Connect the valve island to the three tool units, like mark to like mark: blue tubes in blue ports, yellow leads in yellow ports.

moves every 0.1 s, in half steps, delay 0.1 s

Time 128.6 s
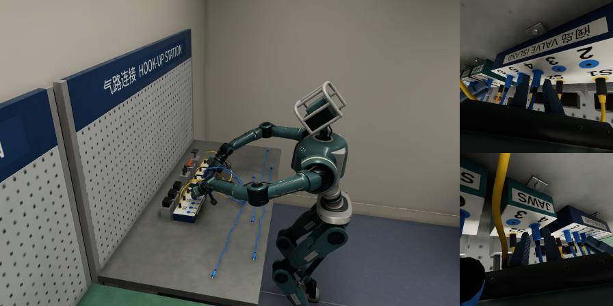C526 R470755686442571461556500417024e561703751 L460753644460571558417500444024e534698562

R531434522513494492500 L523428467484508498500
R526430516522490485500e498440500 L520416472474512495500e507440495
R521432511527486481500e488436482 L516420468469514494500
R523438511527486481500 L517434460467514494500
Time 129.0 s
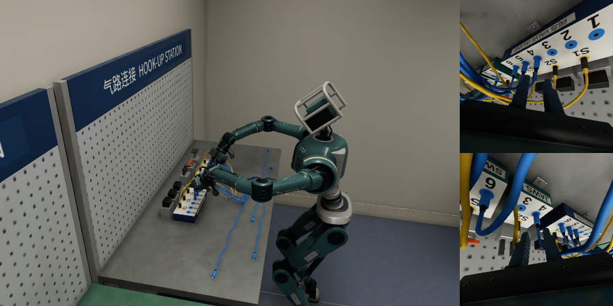C526 R476741690449579467561506421024e563694755 L465738637465579551414495449024e537689557

R530448514529486482500 L519454444465514493500
R538460515529486482500 L521472428465514493500
R548476516529488482500 L525488415467514494500
R558486518529488480500 L526496407467514494500
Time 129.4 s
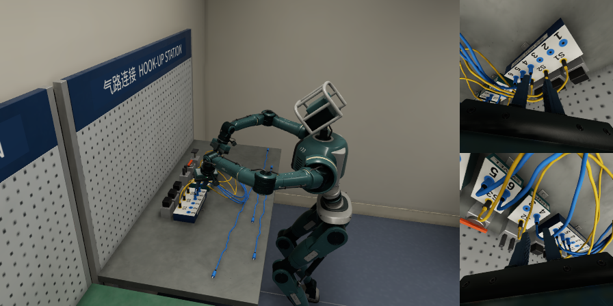C526 R483731693463591480570513430024e561683751 L469729624473591532409487461024e539680557

R566496519529488480500 L529502403467514492500e523482475
R570502521529488482500e510472503 L529504399467514494500
R574506524529488482500e510472503 L530504397467514494500
R574504522527486479500e510476503 L529504399467514494500
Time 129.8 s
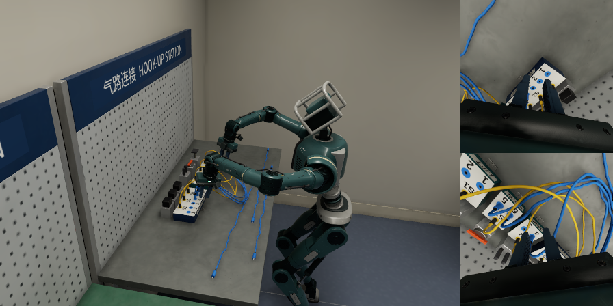C526 R500731698479598500579517441024e563676751 L476729600480598508404483476024e546676549

R576506522527486479500 L527504399465514493500
R576506522529488480500 L528504397465514493500
R574508524529488482500 L528502397467514494500
R570510521529486482500 L527502399467514494500
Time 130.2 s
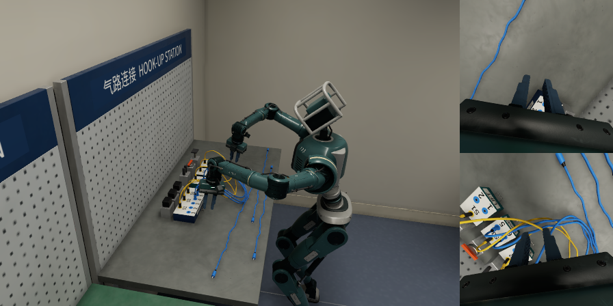C526 R516732703492598520587517453024e565672752 L482730578484598485402483491024e552677542

R566516521529488480500 L527504401465514493500
R560526520529488480500e492492483 L527510403465514493500
R554536517529488482500 L524522408467514494500e527512475
R548544516529486482500 L523534416467514494500e525510479
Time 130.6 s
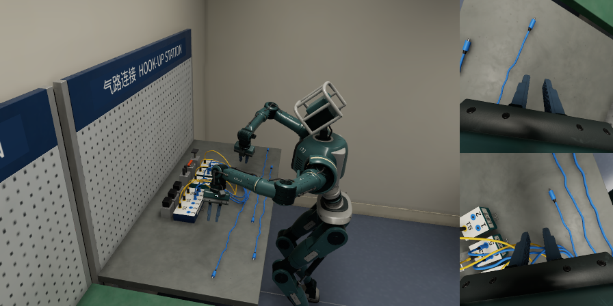C526 R529738707502592540593513465024e563671749 L488733557485591462401486506024e558680536

R542554516529486482500 L520548424467514494500e518520482
R536562515529488482500e473508456 L517562432467514494500e512534485
R533564512529488482500e471510448 L516578440467514494500e505538491
R531564512529488482500e470528452 L513582447469514494500e499538494
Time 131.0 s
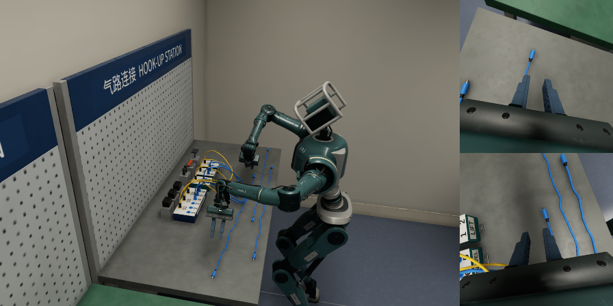C526 R537749710508582557597507475024e559673744 L491743543485582445402493517024e561684533

R527556512522490485500e474536464 L509572459472512494500e496536501
R519542509518492488500 L506556472480510497500e494530501
R510522503 L504530486490506499500e498520500
R504506501502498498500
